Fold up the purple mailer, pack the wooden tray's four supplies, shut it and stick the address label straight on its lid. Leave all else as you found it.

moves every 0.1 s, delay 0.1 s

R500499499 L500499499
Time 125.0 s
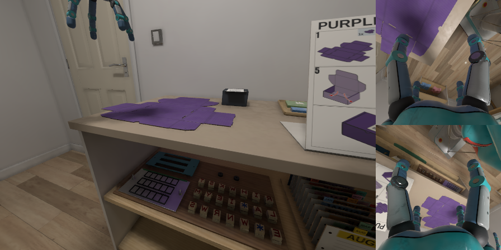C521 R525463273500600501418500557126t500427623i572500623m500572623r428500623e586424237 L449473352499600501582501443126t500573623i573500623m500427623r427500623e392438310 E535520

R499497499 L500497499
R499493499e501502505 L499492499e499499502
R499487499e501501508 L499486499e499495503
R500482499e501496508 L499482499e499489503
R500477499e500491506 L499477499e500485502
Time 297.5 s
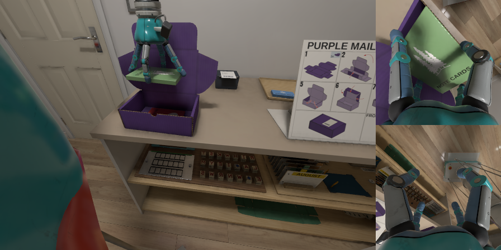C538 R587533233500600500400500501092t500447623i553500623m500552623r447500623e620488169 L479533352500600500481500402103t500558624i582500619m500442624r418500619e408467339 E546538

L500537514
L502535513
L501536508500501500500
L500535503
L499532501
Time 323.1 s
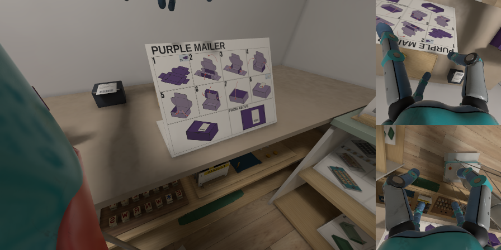C538 R587533232500600500400500501092t500447623i553500623m500552623r447500623e621488167 L490493349500600500482500402051t500532623i593500611m500468623r404500608e427460349 E546538

B552481454
B547479461
B541478467
B533477475
R499498499 L498498498 B525475486
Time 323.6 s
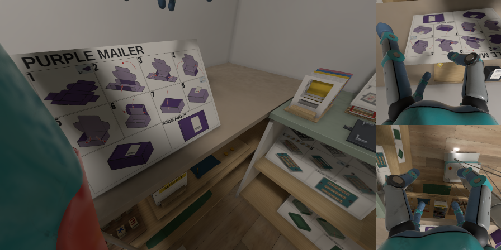C538 R587534232500600500400500501092t500447623i553500623m500552623r447500623e620488168 L490493349500600500482500402051t500532623i593500611m500468623r404500608e421460344 E546538

B518474498
B510473508
hold
L496498498
L496498498
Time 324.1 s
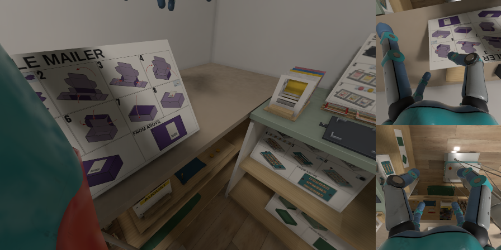C538 R587534232500600500400500501092t500447623i553500623m500552623r447500623e619488168 L490493349499600500482500402051t500532623i593500611m500468623r404500608e420460344 E546538

hold
hold
hold
hold
hold
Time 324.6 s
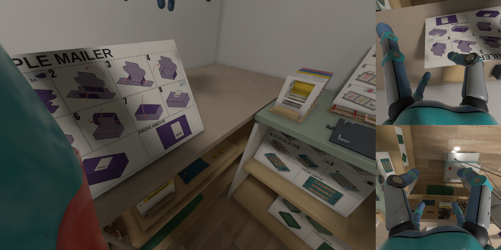C538 R587533232500600500400500501092t500447623i553500623m500552623r447500623e620488168 L490493349500600500482500402051t500532623i593500611m500468623r404500608e420460344 E546538

hold
hold
L482502511500498500500 B500500500
L463504522500496500500
L455505528500495499500
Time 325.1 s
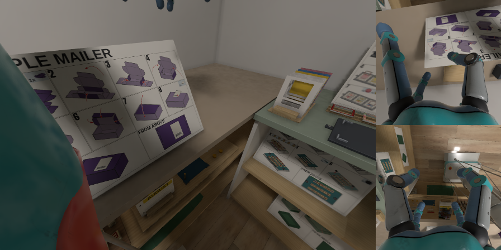C538 R587533232500600500400500501092t500447623i553500623m500552623r447500623e620488169 L487493351500600500483500401051t500532623i593500611m500468623r404500608e417459343 E546538

L455505527500495499500
L457505527501495500500
L458505528501495501500
L457507528500495500500
L457510526500495500500
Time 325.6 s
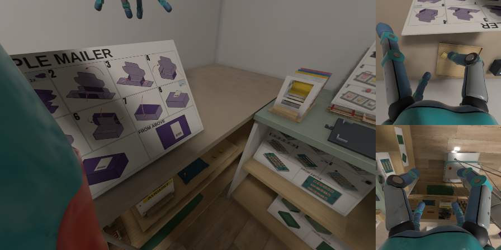C538 R587533232500600500400500501092t500447623i553500623m500552623r447500623e620488168 L462497367500600500493500400051t500532623i593500611m500468623r404500608e399447329 E546538

L460518524501495500500
L466527521501496500500
L474536517500496501500
L481543512500495501500
L488547507501495500500
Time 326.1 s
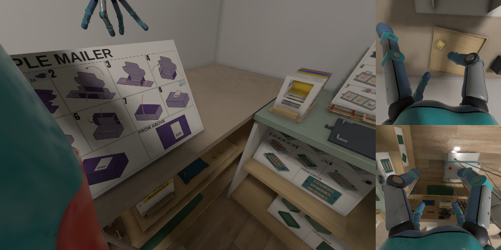C538 R587533232500600500400500501092t500447623i553500623m500552623r447500623e620488169 L446509378500600500500500400051t500532623i593500611m500468623r404500608e396445326 E546538

L492548503501495500500
L494549502500495500500
L494550503500496500500
L494550503500496500500
L494549503501495500500
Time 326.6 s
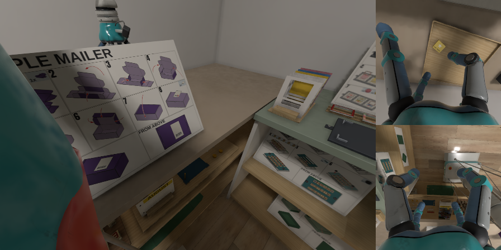C538 R587533232500600500400500501092t500447623i553500623m500552623r447500623e620488169 L441536381500600500510500400052t500532623i593500611m500468623r404500608e397454330 E546538

L494549503501495500500
L495545503501496500500
L496529501
L498508500500499500500
hold
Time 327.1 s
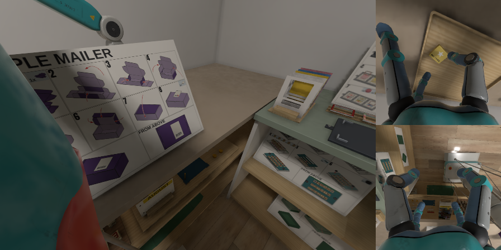C538 R587533232500600500400500501092t500447623i553500623m500552623r447500623e620488168 L439560382500600500517500401052t500532623i593500611m500468623r404500608e399468334 E546538

hold
L500499500
hold
L499505500
L497515501500501500500e504508502
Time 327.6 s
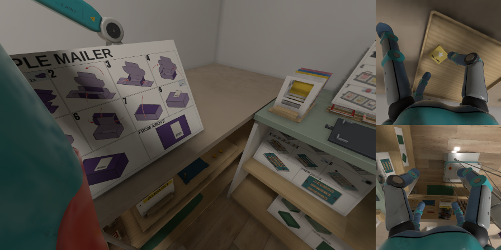C538 R587533232500600500400500501092t500447623i553500623m500552623r447500623e620488168 L439560382500600500517500402052t500532623i593500611m500468623r404500608e399469334 E546538

L496522501500502501500
L498522501500502500500
L497519500500502500500
L498514500
L499510500
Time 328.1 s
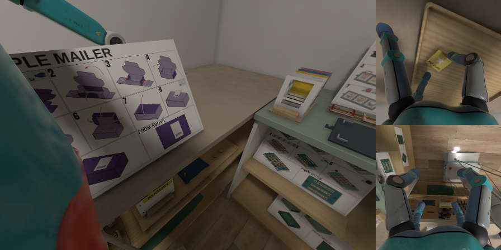C538 R587533232500600500400500501092t500447623i553500623m500552623r447500623e620488169 L437571383500600499514499401052t500532623i593500611m500468623r404500608e402476336 E546538

L499508500
L500506499
hold
hold
L500502499500500500500t500497500m500504500
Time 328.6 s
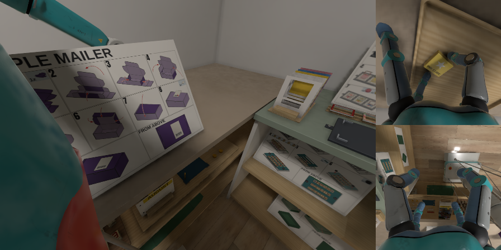C538 R587533232500600500400500501092t500447623i553500623m500552623r447500623e620488169 L437574383500600500515500401051t500532623i593500611m500468623r404500608e402478336 E546538

Lt500489500m500511500
Lt500491500m500509500
Lt500491497i502500498m500513496r502500502
Lt500483493i499500500m500524489r504500504
Lt500478488i497500502m500531482r505500504
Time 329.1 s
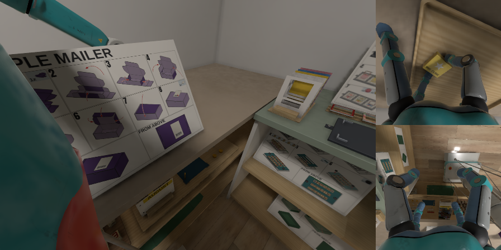C538 R587533232500600500400500501092t500447623i553500623m500552623r447500623e620488169 L437574383500600500515500401037t500525623i593500612m500475623r404500608e402478336 E546538

Li496500503m500529484r505500504
Lt500479490i497500502r505500504
Li498500501r505500504
Lr506500504
Li501500499r506500504
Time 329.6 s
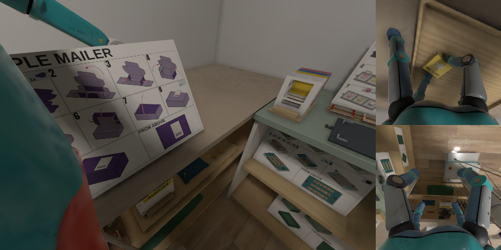C538 R587533232500600500400500501092t500447623i553500623m500552623r447500623e620488169 L437574383500600500515500401034t500524622i583500619m500477622r412500615e402478336 E546538

L499500501r505500503
L499496501r506500503
L500492501
L500489500r505500502
L501485499r505500502
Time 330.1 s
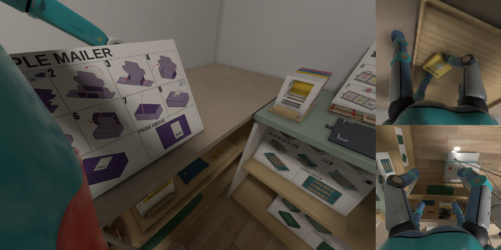C538 R587533232500600500400500501092t500447623i553500623m500552623r447500623e620488168 L437573383500600500515500401034t500524622i581500620m500477622r420500620e402477336 E546538

L502471498500503500500
L504455497500507500500
L504447497500509500500
L505447497500509500500
L505448497500508500500
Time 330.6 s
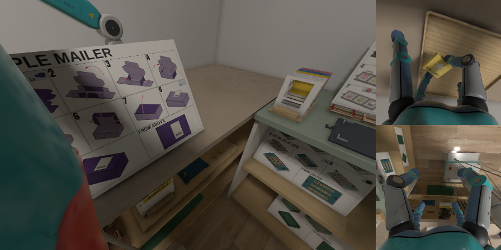C538 R587533232500600500400500501092t500447623i553500623m500552623r447500623e620488169 L439556382500600500506500400034t500524622i581500620m500477622r424500621e399465334 E546538

L505448497499508499500
L505448496499509499500
L504447496500509500500
L505447497500509500500
L506448496499509500500
